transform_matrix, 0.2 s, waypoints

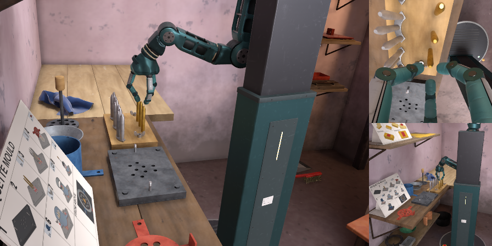R 186 324 149, 0 0 -100, -50 -87 0, 25, tips 0 -21 153, 18 10 152, -18 10 152. Base. Camera -863 740 539, 80 -45 -39, -46 -89 8
matrix: 0.865 -0.501 0.002 0.186 -0.501 -0.865 -0.002 0.324 0.003 0.000 -1.000 0.149; gripper: 0.025; thumb: 0.000 -0.021 0.153; index: 0.018 0.010 0.152; middle: -0.018 0.010 0.152
base: 0.000 0.000 0.000

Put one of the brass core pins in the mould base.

matrix: 0.865 -0.501 0.003 0.185 -0.501 -0.865 -0.002 0.325 0.003 0.000 -1.000 0.132; gripper: 0.017; thumb: 0.000 -0.016 0.153; index: 0.014 0.008 0.152; middle: -0.014 0.008 0.152
